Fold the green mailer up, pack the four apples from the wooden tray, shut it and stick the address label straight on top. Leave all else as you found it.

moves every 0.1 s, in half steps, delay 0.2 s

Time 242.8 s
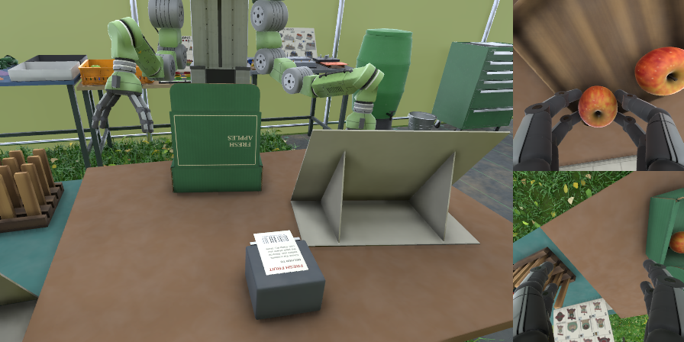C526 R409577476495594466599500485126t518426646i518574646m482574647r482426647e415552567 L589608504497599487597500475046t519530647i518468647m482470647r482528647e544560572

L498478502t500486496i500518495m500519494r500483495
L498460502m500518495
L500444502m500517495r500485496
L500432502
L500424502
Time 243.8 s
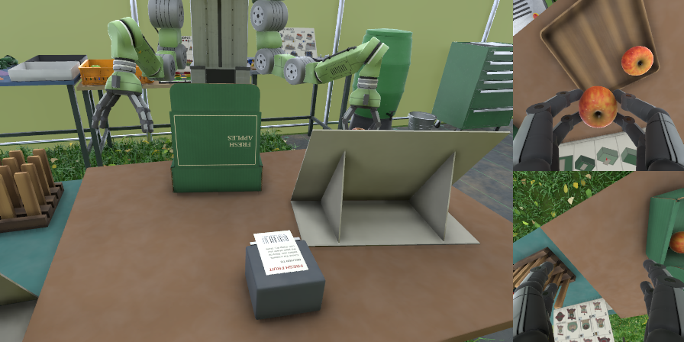C526 R409577476495594467599500485126t518426646i518574646m482574647r482426647e415552567 L589589504497599487597500475041t519527647i518470646m482472646r482527646e545551570

L387490482500490502500e444514509
L360486478500488500500
L358484476498490500500
L360488476498490500500
L362490476500490502500
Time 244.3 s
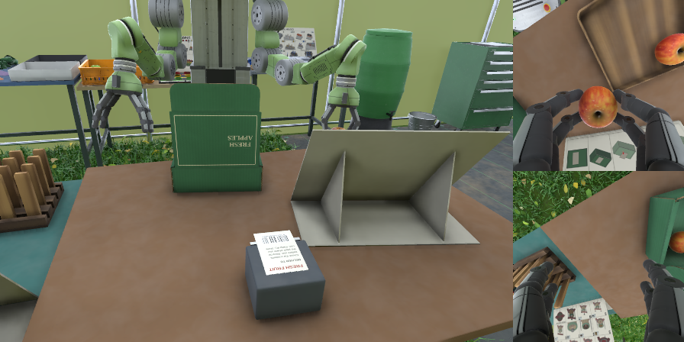C526 R408578476495594467599500485126t518426646i518574646m482574647r482426647e415551567 L560587499499599485599499483041t519527647i518470646m482472646r482527646e532553573

L362490476500490502500
L362488476500490502500
L362488476498490502500
L360488476498488504500
L362490476498488502500
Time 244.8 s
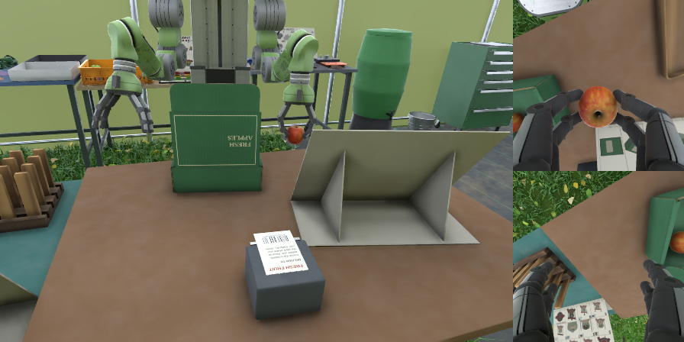C526 R408577476495594467599500485126t518426646i518574646m482574647r482426647e415551567 L528585493500599485600499491041t519527647i518470646m482472646r482527646e519551574

L364490479500490502500
L364494479500490502500
L362496478498490502500
L363500481498490502500
L369504481498490502500
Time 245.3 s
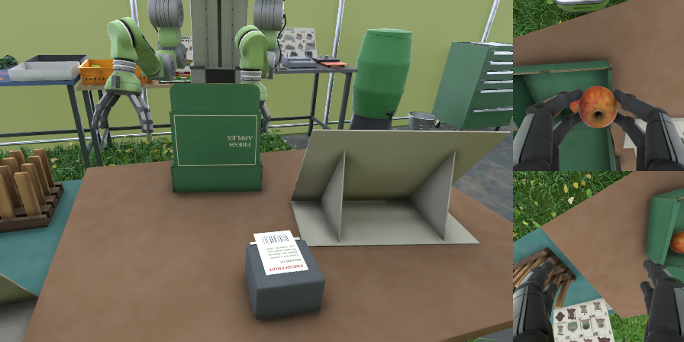C526 R408578476495594466599500485126t518426646i518574646m482574647r482426647e415551567 L492583487501599484600499502041t519527647i518470646m482472646r482527646e506546568

L389520484498492502500
L415540489498494502500
L446562495
L472576498
L490576501
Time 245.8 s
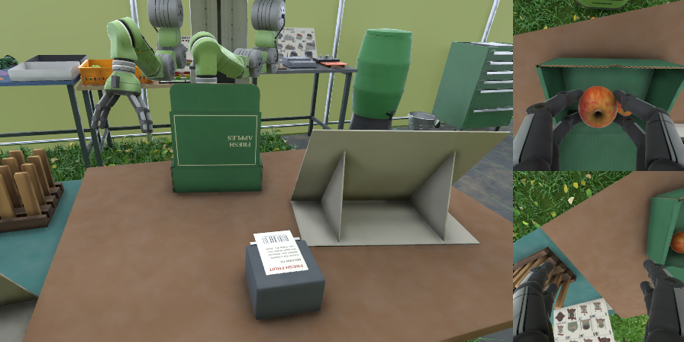C526 R408578476495594466599500485126t518426646i518574646m482574647r482426647e415551567 L466591483503599484600499508041t519527647i518470646m482472646r482527646e495545562

L498566502
L500552502
L502540502498500502500
L502520502
hold
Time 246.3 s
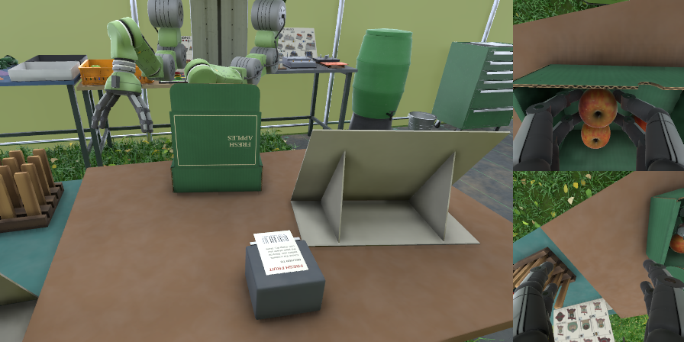C526 R408578476495594467599500485126t518426646i518574646m482574647r482426647e415551567 L464608483502599483600500508041t519527647i518470646m482472646r482527646e494552563

hold
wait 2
L504498502
hold
L504498502
hold
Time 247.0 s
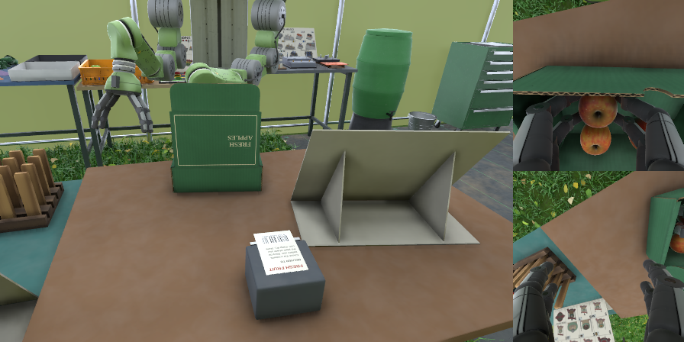C526 R408578476495594467599500485126t518426646i518574646m482574647r482426647e415551567 L464608483502599483600500508041t519527647i518470646m482472646r482527646e495553564

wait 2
Lt499494498i500508498m500509498r500492498
Lt500501500i500501500m500501500r500499500
Li500499500m500499500r500501500
Lt500501500i500498500m500499500r500501500
Lt500501500i500498500m500498500r500502500
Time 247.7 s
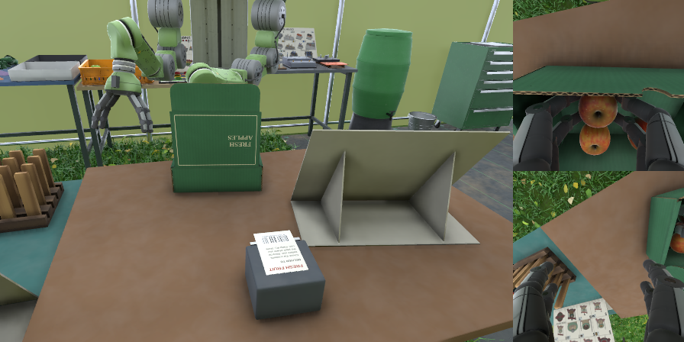C526 R408578476495594467599500485126t518426646i518574646m482574647r482426647e415551567 L464608483501599483600500508045t519529647i518469646m482470647r482529646e495553564

Lt500502500i500498500m500498500r500502500
Lt500509500i500491500m500491500r500510500
Lt500515500i500486500m500485500r500515500
Lt499514500i500487500m500486500r500515500
Li500493500
hold
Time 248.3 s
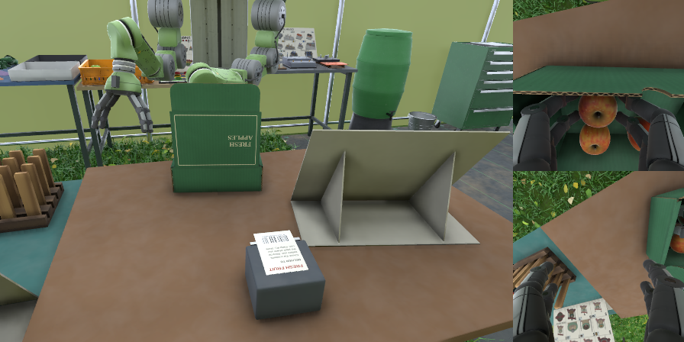C526 R408578476495594466599500485126t518426646i518574646m482574647r482426647e415551567 L464608483502599483600500508066t519541647i518458647m482460647r482539647e495553564

Lt500501500
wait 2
L502494502
L502490502
L502478502
L502458502
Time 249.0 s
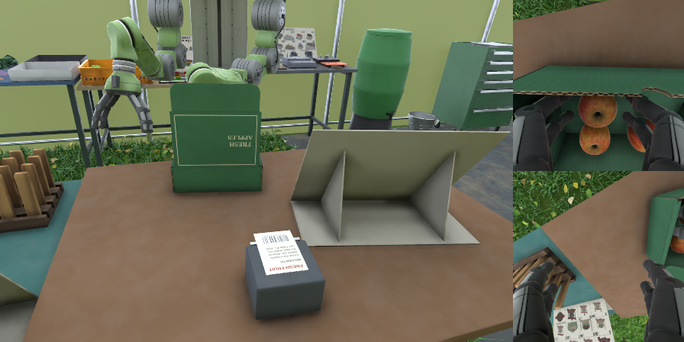C526 R408578476495594467599500485126t518426646i518574646m482574647r482426647e415551567 L464608483501599483600500508076t518546647i518454646m482454647r482546646e495553564

L502438500
L504420501
L510414501
L516416504
L545440510500494500500
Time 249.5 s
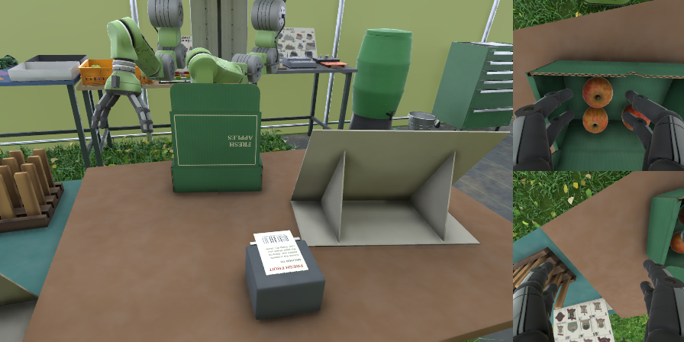C526 R408578476495594467599500485126t518426646i518574646m482574647r482426647e415551567 L465591483501598482600500508076t518546647i518454646m482454647r482546646e495546563

L592472520502484500500
L627500528502476500500
L641506532502474500500
L641508532502474500500
L639508532502472498500
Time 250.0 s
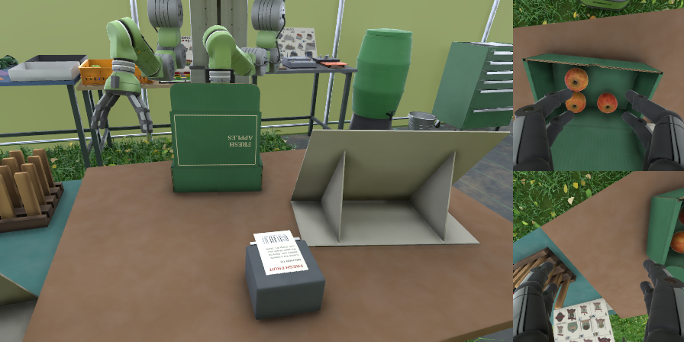C526 R408578476495594467599500486126t518426646i518574646m482574647r482426647e415551567 L485584486503598483598501520076t518546647i518454646m482454647r482546646e505545570

L637508532502472498500
L637506532502472498500
L639506532502472500500
L639508530502472500500
L639508532502472498500
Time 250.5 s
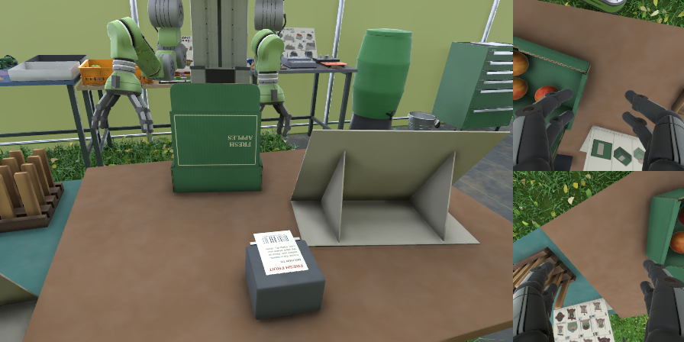C526 R408578476495594467599500486126t518426646i518574646m482574647r482426647e415551567 L521586494506599485590501543076t518546647i518454646m482454647r482546646e516547578

L637506532502472498500
L637506532500472498500
L635508531500472498500
L635508531500472498500
L639506530502472498500
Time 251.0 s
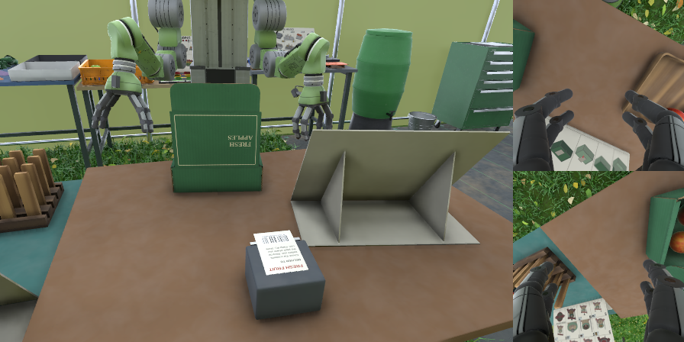C526 R408577476495594466599500486126t518426646i518574646m482574647r482426647e415551567 L560588502509599488575501566076t518546647i518454646m482454647r482546646e527547579

L639506530502472498500
L637504530500474498500
L637506532500474498500
L637504532500474498500
L608502526500478498500
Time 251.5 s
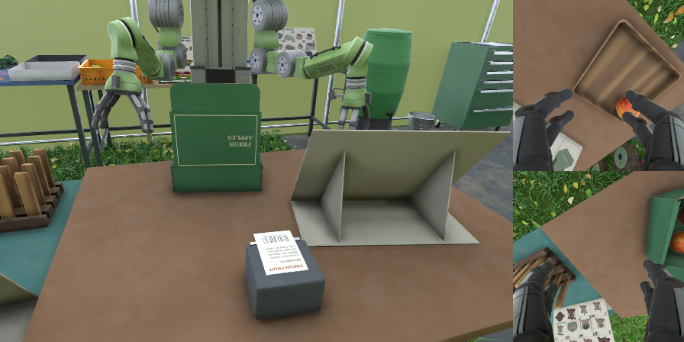C526 R409577476495594466599500486126t518426646i518574646m482574647r482426647e415551567 L593590509510599492559500581076t518546647i518454646m482454647r482546646e543545574

L555500513
Le509540493
L496496501499500496500
L496496501
hold
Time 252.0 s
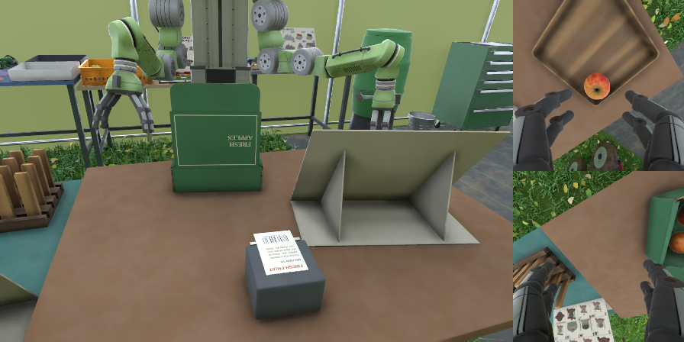C526 R409577476495594466599500486126t518426646i518574646m482574647r482426647e415551567 L611590513511599494549500587076t518546647i518454646m482454647r482546646e550543572

hold
hold
L496500499
hold
hold
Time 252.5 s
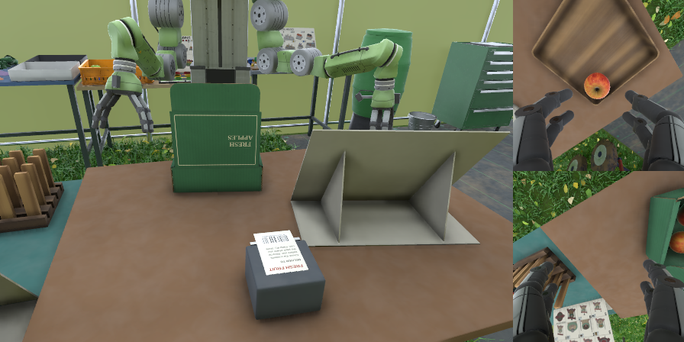C526 R409577476495594466599500486126t518426646i518574646m482574647r482426647e415551567 L611590513512599493549500587076t518546647i518454646m482454647r482546646e550543572

hold
L496526498t500497500i500503500m500503500r500497500
L497552494t500495500i500505500m500505500r500495500
L497562496i500505500r500495500
L498554500t500495500i500505500m500505500r500495500
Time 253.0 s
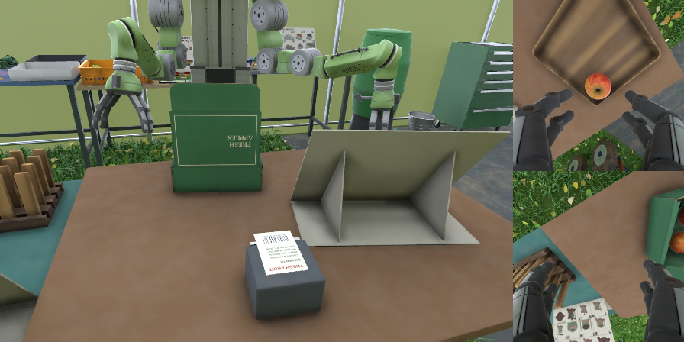C526 R409577476495594466599500485126t518426646i518574646m482574647r482426647e415551567 L610594512512599494549500587074t518545647i518455646m482455647r482545646e550545572

L498546504t500495500i500505500m500505500r500495500
L499532504t500495500i500505500m500505500r500495500
L498520502t500495500i500505500m500505500r500495500
L498514502t500495500i500505500m500505500r500495500
Lt500495500i500505500m500505500r500495500
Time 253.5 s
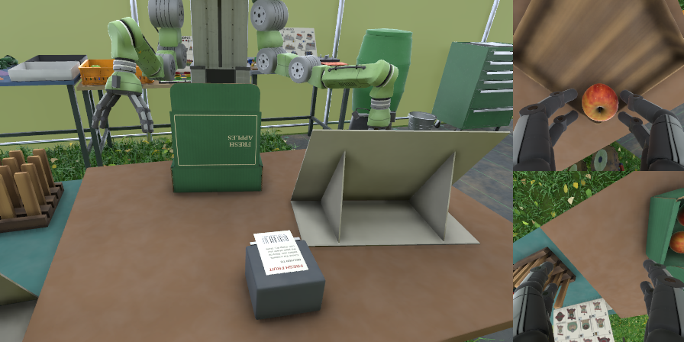C526 R409577476495594466599500485126t518426646i518574646m482574647r482426647e415551567 L610607512512599494549500587057t518536647i518463647m482463647r482537646e549550572

Lt500495500i500505500m500505500r500495500
Lt500495500i500505500m500505500r500495500
Lt500494500i500505500m500505500r500495500
Lt500494500i500505500m500505500r500495500
Lt500497499i500503499m500504499r500497499
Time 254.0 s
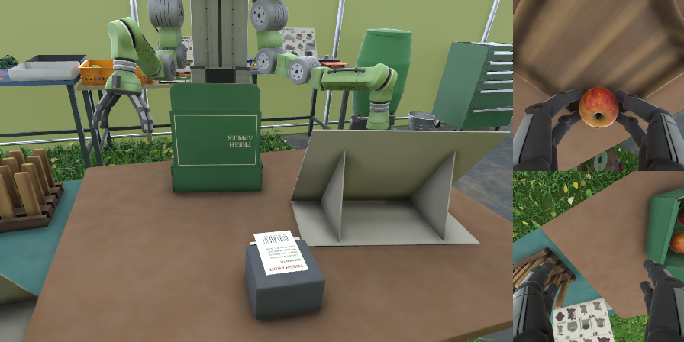C526 R409577476495594466599500485126t518426646i518574646m482574647r482426647e415551567 L610608512512599493549500587043t518529647i518469647m482469647r482530647e549551572

Lt500494498i500510498m500510498r500491498
L498494500t500489497i500517496m500517496r500485496
L498482502t500488496i500518495m500518495r500483495
L500468502
L500452502r500484496
L498438502
L498426502i500516496
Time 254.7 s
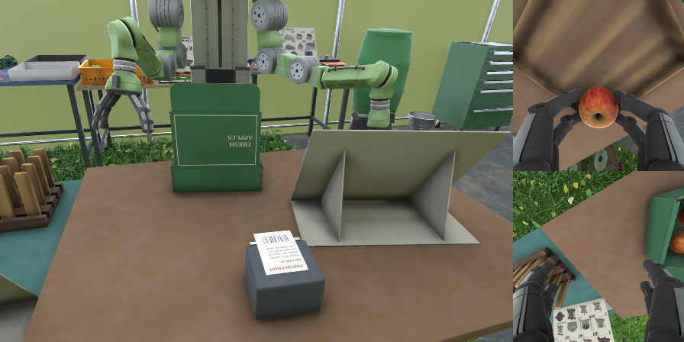C526 R409577476495594467599500485126t518426646i518574646m482574647r482426647e415551567 L610604512512599493549500587040t519528646i518472646m482471646r482529646e549548572

L498426502
L500450502
L498480502
hold
hold
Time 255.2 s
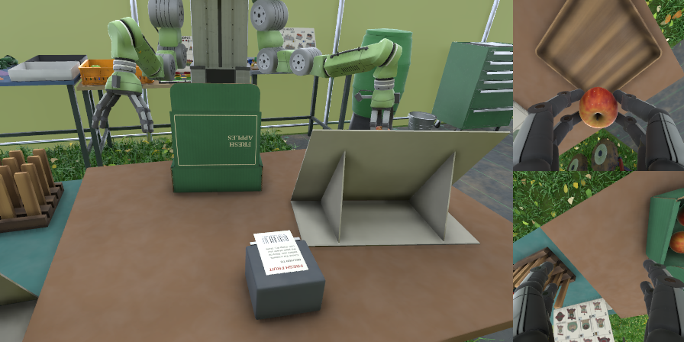C526 R409577476495594466599500485126t518426646i518574646m482574647r482426647e415551567 L610589512512599493549500587040t519528646i518472646m482471646r482529646e550542571

hold
hold
hold
L498496504
hold
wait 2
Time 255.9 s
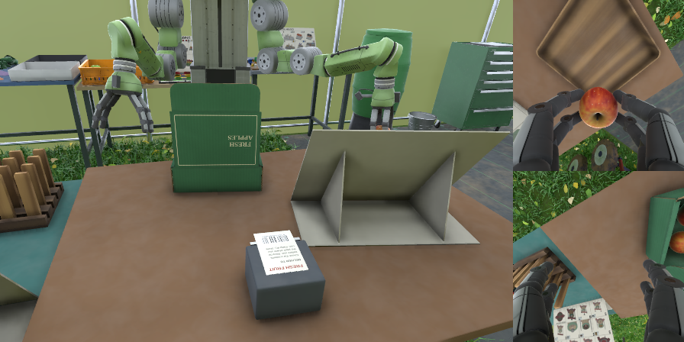C526 R409577476495594466599500485126t518426646i518574646m482574647r482426647e415551567 L610589512512599493549500587040t519528646i518472646m482471646r482529646e550542571

L441494488500512500500
L384490475498524500500
L354488471498530500500
L354488471500532500500
L356490472500532500500
L359492470500532502500
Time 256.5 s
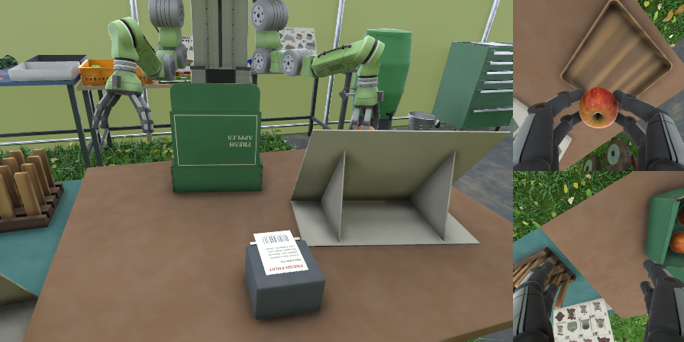C526 R408577476495594467599500485126t518426646i518574646m482574647r482426647e415551567 L584587506512599490565500576040t519528646i518472646m482471646r482529646e536544575

L359492470500532502500
L359492470500532502500
L358490472500532502500
L356490472500532502500
L356490472500532502500
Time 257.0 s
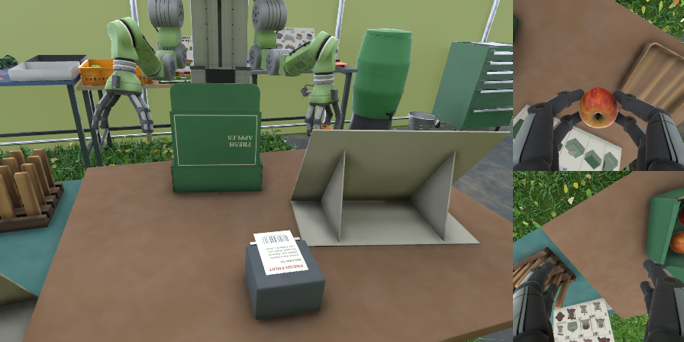C526 R409577476495594467599500485126t518426646i518574646m482574647r482426647e415551567 L551586499509599487582500557040t519528646i518472646m482471646r482529646e523545578

L357490470500532502500
L359490470498532500500
L358492472498532500500
L358496472500532502500
L364500473500530502500
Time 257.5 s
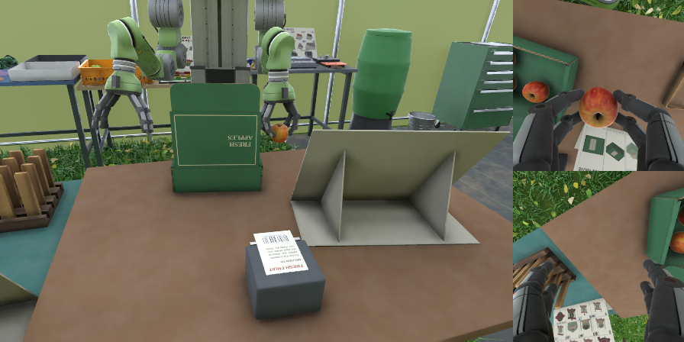C526 R408577476495594467599500485126t518426646i518574646m482574647r482426647e415551567 L511583490506599484596499529040t519528646i518472646m482471646r482529646e512543574

L388516478498526502500
L415536483498520502500
L455560492498512502500
L484576498498506502500
L502578502
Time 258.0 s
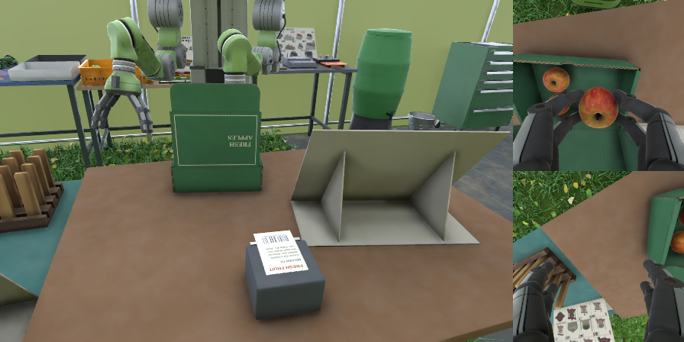C526 R408578476495594467599500485126t518426646i518574646m482574647r482426647e415551567 L485588484503599484599499510040t519528646i518472646m482471646r482529646e504545568

L506570503
L506556503
L504540502
L502522502
hold
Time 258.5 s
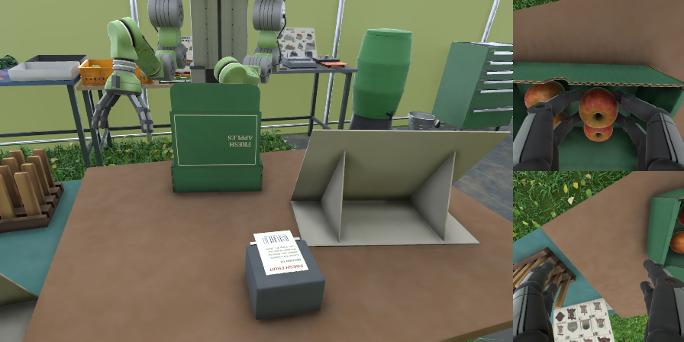C526 R408578476495594467599500485126t518426646i518574646m482574647r482426647e415551567 L485607484502599483600500509040t519528646i518472646m482471646r482529646e504552569

hold
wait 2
L502498502
L504498502
hold
hold
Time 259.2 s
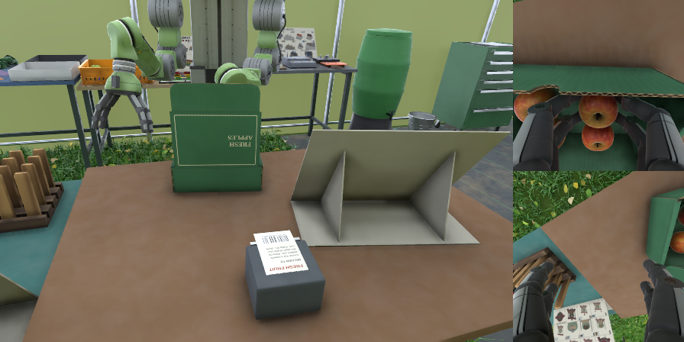C526 R408578476495594467599500485126t518426646i518574646m482574647r482426647e415551567 L485608484502598483600500509040t519528646i518472646m482471646r482529646e504553570

hold
Lt500495499i500508498m500508498r500492499
Lt500500501i500501500m500501500r500499500
Lt500501500i500499500m500499500r500501500
Lt500501500i500498500m500498500r500501500
Lt500502499i500498500m500498500r500501500
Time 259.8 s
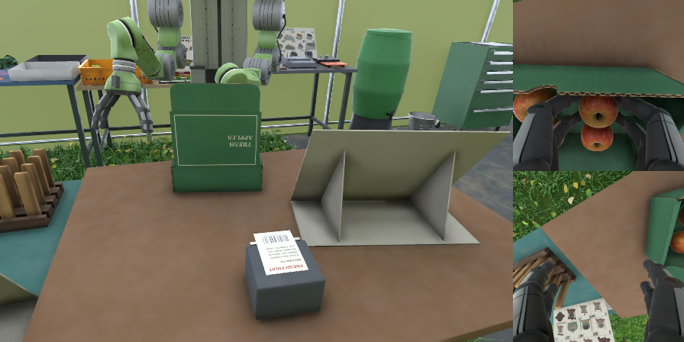C526 R408578476495594467599500485126t518426646i518574646m482574647r482426647e415551567 L486608484502598483600500509044t519530647i518470647m482470647r482531646e504553570

Lt500502500i500498500m500498500r500502500
Lt500509500i500491500m500492500r500509500
Lt500511500i500489500m500489500r500512500
Lm500491500r500509500
hold
hold
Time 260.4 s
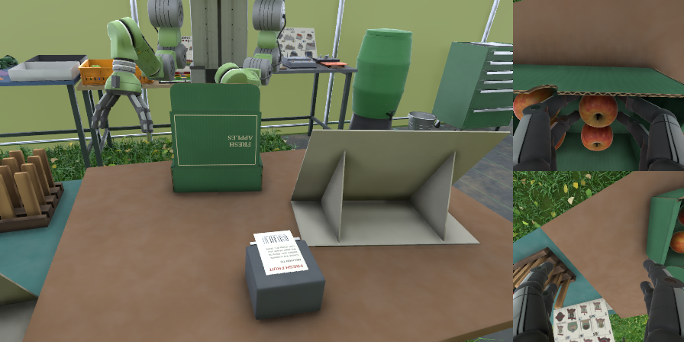C526 R408578476495594466599500485126t518426646i518574646m482574647r482426647e415551567 L486608484502598483600500509065t519541646i518460647m482460647r482541647e504553570

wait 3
L502496502
L502490502
L500476502
L500460502
L498440502
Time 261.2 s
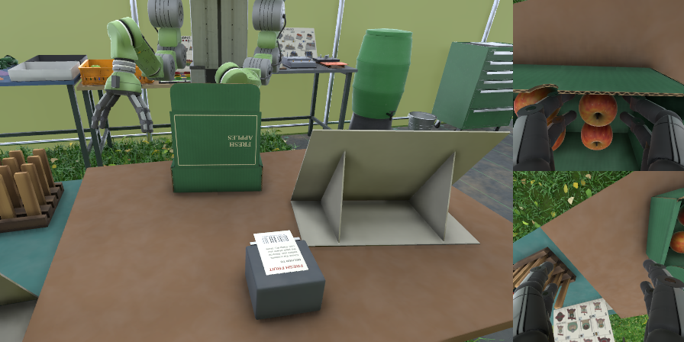C526 R408578476495594467599500485126t518426646i518574646m482574647r482426647e415551567 L486607484502598483600500509068t519542646i518458647m482458647r482542647e504552570

L496422501
L492412501
L488416500
L488438500
L494468501
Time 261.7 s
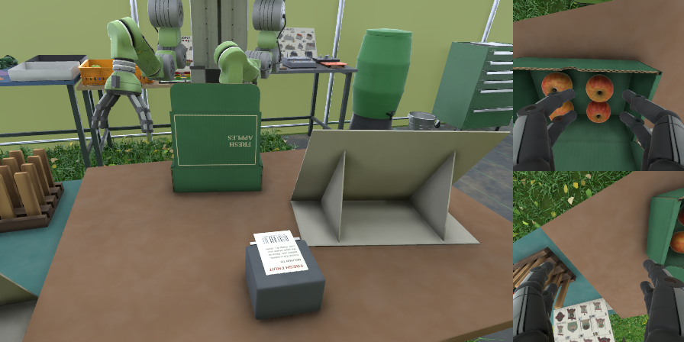C526 R408577476495594466599500485126t518426646i518574646m482574647r482426647e415551567 L485589484502598482600500509068t519542646i518458647m482458647r482542647e503543568

hold
hold
R502450500 L547478512498498500500
R502410496 L594454520494494499500
R502422498 L620444523494494499500
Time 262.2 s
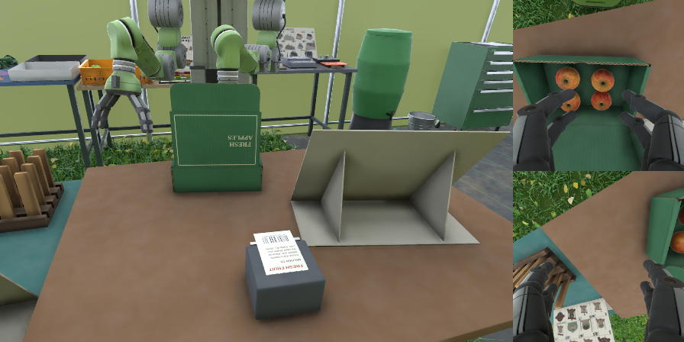C526 R408575476495594467599500485126t518426646i518573646m482574647r482426647e415550566 L486582485502598482600500509068t519542646i518458647m482458647r482542647e504541568

L624448520494492499500
L624450512494492499500
R500500500 L625454504494492497500
Re501516492 L625456500494492497500e542528473
L625458500492492497500
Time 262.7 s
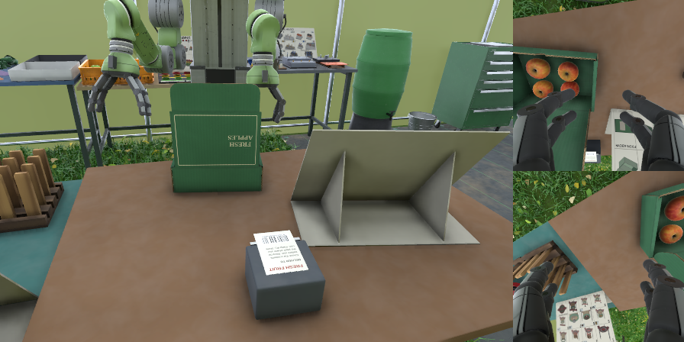C526 R408565476495594466599500485126t518426646i518574646m482574647r482426647e414544564 L514570488503597477599501515068t519542646i518458647m482458647r482542647e515540573

L627458498492492497500
L625458498494492497500
L627456500494492497500
L623458500492492497500
L623456498492492497500
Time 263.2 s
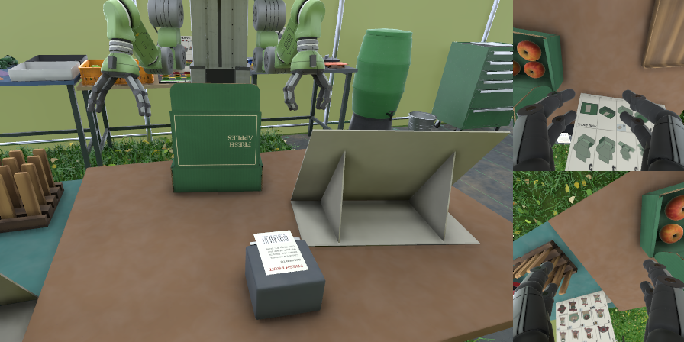C526 R408565475495594466599500486126t518426646i518574646m482574647r482426647e414545563 L547559487506596472598500522068t519542646i518458647m482458647r482542647e528540567

L615460498492492497500
L573474499
L528488502
L500496502
hold
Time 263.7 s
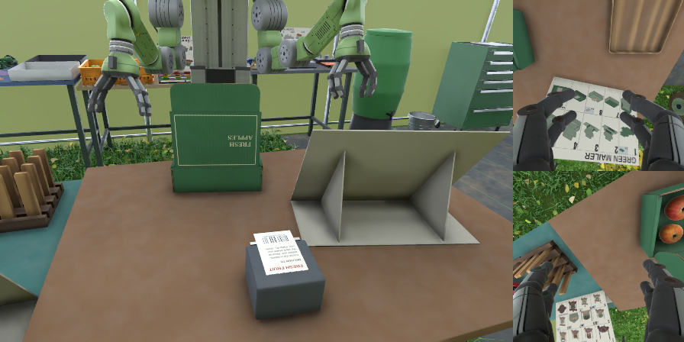C526 R409565475495594466599500486126t518426646i518574646m482574647r482426647e414545563 L573550486508594468596501527068t519542646i518458647m482458647r482542647e538534563

hold
hold
L498500502
R498498502
L496498501
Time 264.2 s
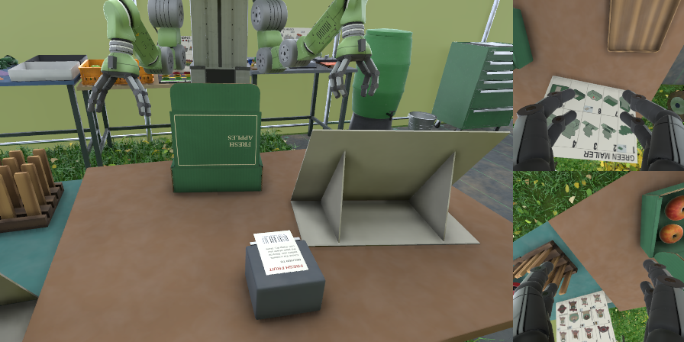C526 R409565475495594467599500486126t518426646i518574646m482574647r482426647e414545563 L573550486509594467596500527068t519542646i518458647m482458647r482542647e538534563

hold
hold
hold
B502497500
B507488500
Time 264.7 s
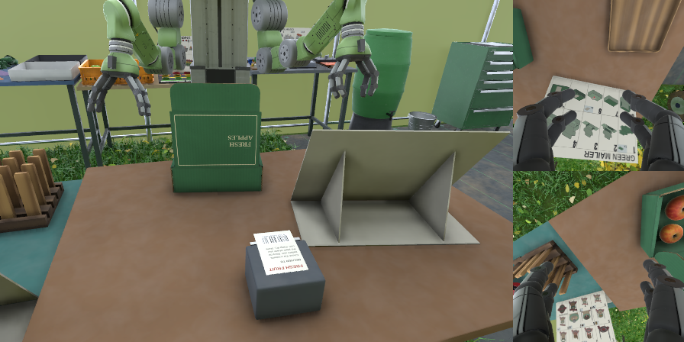C526 R408565475495594467599500486126t518426646i518574646m482574647r482426647e414545563 L573550486509594467596500527068t519542646i518458647m482458647r482542647e538534563

B515476500
B523464500
B529455499
B532450499
B533449500
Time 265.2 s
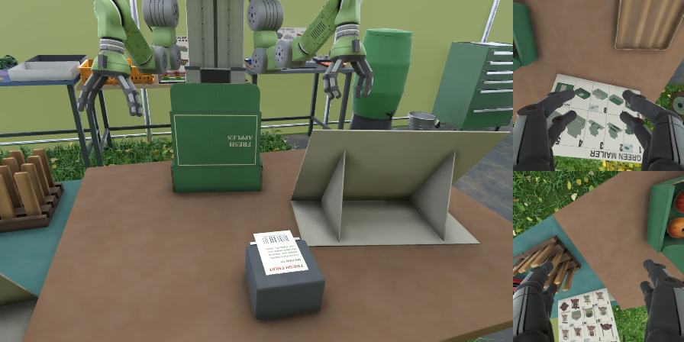C526 R395565466495594466599500485126t518426646i518574646m482574647r482426647e401545553 L560550476509594467596500527068t519542646i518458647m482458647r482542647e524534553

B532451500
B528457500
L505498507 B522466500
B514477500
hold
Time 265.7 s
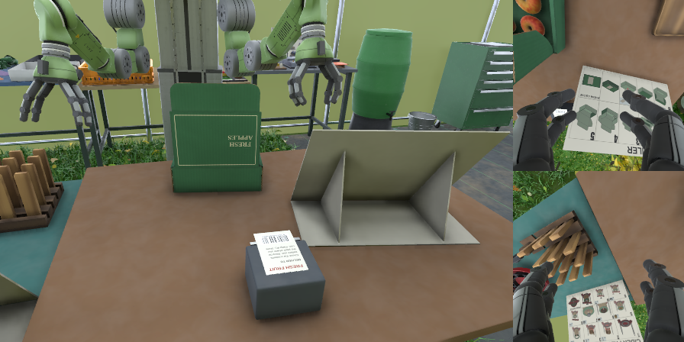C526 R372565449496594467599499485126t518426646i518574646m482574647r482426647e379545537 L536550459509594467596500527068t519542646i518458647m482458647r482542647e502534537

hold
hold
hold
hold
R492504497500500500500
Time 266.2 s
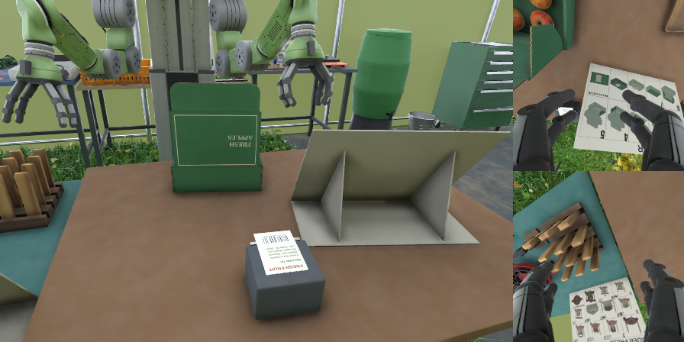C526 R371564448495594466599500485126t518426646i518574646m482574647r482426647e376545535 L535550458509594467596500527068t519542646i518458647m482458647r482542647e500534536

R494502499
hold
hold
hold
hold
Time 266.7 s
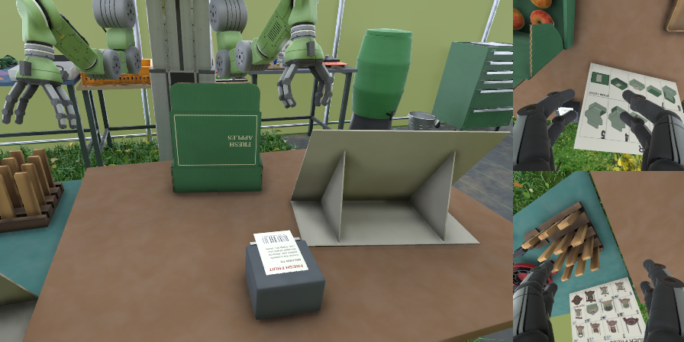C526 R370565448495594466599500485126t518426646i518574646m482574647r482426647e376545535 L534550457509594467596500527068t519542646i518458647m482458647r482542647e500534535

R525488507497490506500t500506500i500494500m500494500r500506500 L503516525500528500500t500505500i500495500m500494500r500505500
R551474513494478513500t500512500i500488500m500489500r500511500 L506534549500556500500
R566466518492474517500t500512500i500488500m500488500r500512500 L506542561500568500500r500505500
R568464519494474517500t500510500i500489500m500489500r500511500 L503542559500568500500
R566466517494472517500t500506500i500489500m500489500r500511500 L490544547500568500500i500499500
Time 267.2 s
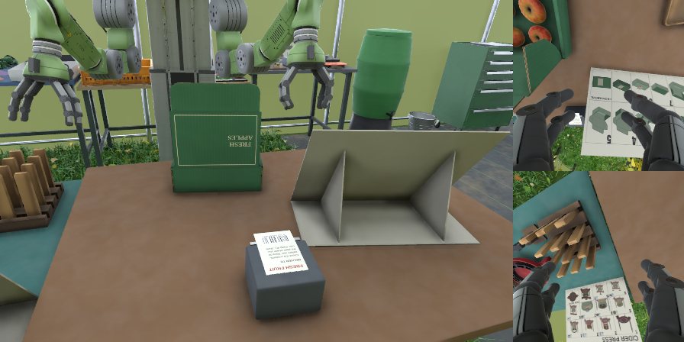C526 R377562449493593463600506495114t518435647i518565647m482565647r482434647e380545538 L535555464501594466600500502076t519546646i518454647m482454647r482546647e501539541

R565470514494472517500t500505500i500488500m500489500r500511500 L478550533500570502500
R563470514494472515500t500504500i500489500m500489500r500511500 L465550524502570500500
R562468516494472515500t500506500i500489500m500489500r500511500 L455552519502570500500
R562468518492472517500t500507500i500488500m500489500r500511500 L452550516500570500500
R564468518492472517500t500509500i500488500m500489500r500511500 L451552518500570500500
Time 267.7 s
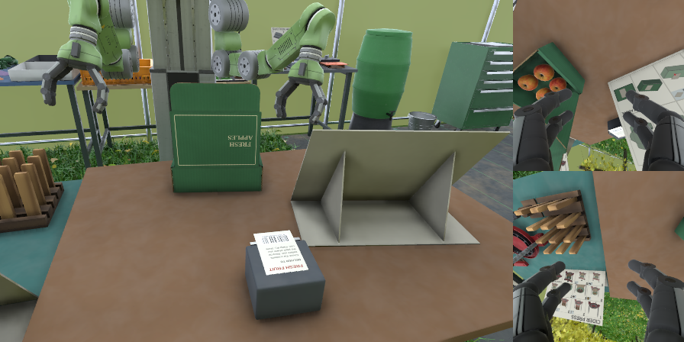C526 R394553453488589455596522519088t518445647i518549647m482549647r482450647e387545540 L530567473481594472582500443078t519547646i518453647m482453647r482548647e501544547

R564468516494472517500t500509500i500488500m500488500r500512500e534512490 L453550518500570500500e486496502
R564468516494470517500t500509500i500488500m500488500r500512500e536512486 L452550516500568500500e484490498
R562468516492470517500t500509500i500495500m500490500r500510500e533502496 L452552514500568500500e485496494
R562468516492472517500t500510500i500495500m500494500r500505500e532494502 L452548512500564500500e487502492
R562468516494472517500t500512500i500497500m500496500r500504500e532494500 L470528510500540500500e491500495
